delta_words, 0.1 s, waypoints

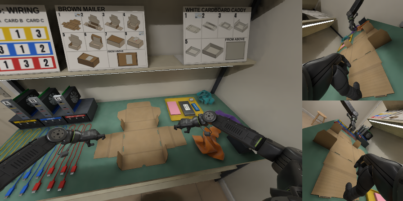R 186 569 363, -21 98 4, -96 -22 20, 30, tips 12 10 91, 13 68 92, 5 36 62, -8 34 55, -18 33 50. L -305 569 291, 19 98 10, -86 21 -46, 30, tips 13 -10 91, 13 -68 91, 5 -37 63, -9 -33 55, -18 -32 50. Base. Head -8 40. Camera 630, 0 65 76, 100 0 0

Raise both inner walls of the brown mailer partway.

R right 23 down 32 away 21 tipaway 0 open 1t500500500i499501500m500500500r500500500l500500500 L left 28 down 32 away 14 tipaway 0 open 1t500500500i500500500m500500499r500500501l500500501 B500500500
